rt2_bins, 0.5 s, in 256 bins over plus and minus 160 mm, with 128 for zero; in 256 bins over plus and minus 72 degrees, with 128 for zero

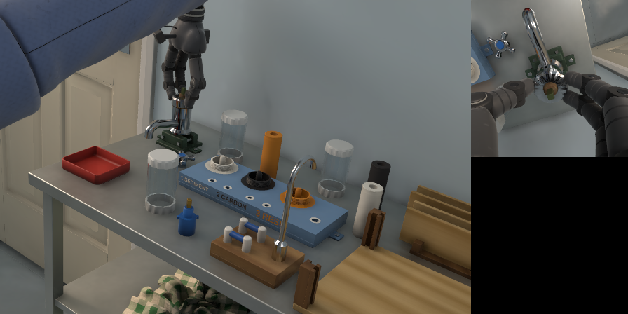R 893 17 941, -1 0 -100, 41 91 0, 39, tips 0 -32 176, 15 29 178, -15 30 178. Camera -181 -831 1425, 77 49 -42, 58 -81 11

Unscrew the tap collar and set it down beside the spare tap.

0 129 129 128 128 128 225 215 128 129 128 128 127 128 128 127 128
